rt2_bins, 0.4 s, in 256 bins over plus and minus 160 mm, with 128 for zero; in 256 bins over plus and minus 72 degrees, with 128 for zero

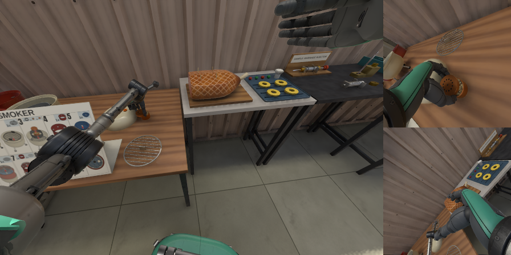R 489 -100 481, 39 91 -16, 89 -41 -18, 96, tips 15 -12 123, 21 106 124, 4 106 125, -13 107 122, -28 104 102. L 693 417 44, 0 2 -100, -54 -84 -2, 57, tips 16 -11 124, 23 -82 125, 6 -83 125, -10 -43 55, -22 -42 51. Base. Head 10 36. Camera 164 15 508, 68 14 -72, 16 -99 -3

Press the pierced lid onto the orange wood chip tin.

0 128 128 128 128 128 128 0 128 128 128 128 128 128 128 128 128 128 128 128 128 128 128 127 128 129 128 128 128 143 128 128 128 128 128 128 129 127 129 128 128 128 128 128 128 128 128 128 128 128
